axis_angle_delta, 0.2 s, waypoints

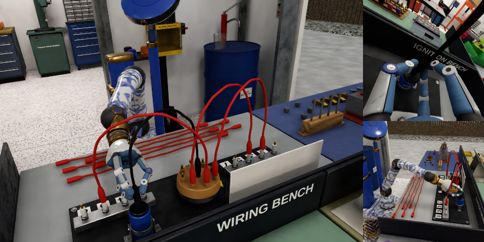R 738 -195 151, 93 -7 -37, -7 -100 0, 13, tips 0 -21 147, 9 6 147, -9 6 146. Base. Camera 1258 -283 592, -82 36 -45, 42 91 -4

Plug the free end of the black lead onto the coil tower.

position: 0.0 0.0 0.0; gripper: 2.6; thumb: 0.0 3.1 -1.9; index: -3.4 -2.1 -3.2; middle: 2.9 -2.1 -2.7
base: 0.0 0.0 0.0
